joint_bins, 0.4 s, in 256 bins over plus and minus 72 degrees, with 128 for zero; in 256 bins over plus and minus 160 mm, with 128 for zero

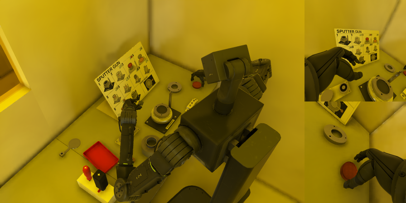R joints 36 71 -65 80 72 -24 9, 502 -463 34, 0 1 -100, 100 7 0, 72, tips 13 -3 104, 20 82 106, 5 81 105, -8 34 56, -18 33 50. L joints 15 32 -24 128 37 -62 67, 474 59 232, 7 -76 -64, -100 -9 0, 27, tips 12 -19 104, 20 -59 105, 6 -59 105, -9 -34 56, -18 -33 50. Torso joints 846. Base. Camera -237 588 1249, 50 -44 -75, -66 -75 0

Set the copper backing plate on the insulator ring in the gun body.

127 125 127 123 130 131 125 227 128 128 128 128 128 128 128 128 128 128 128 128 128 128 128 128 128 128 128 128 128 128 87 128 128 128 128 128 128 128 128 128 128 128 128 128 128 128 128 128 128 128
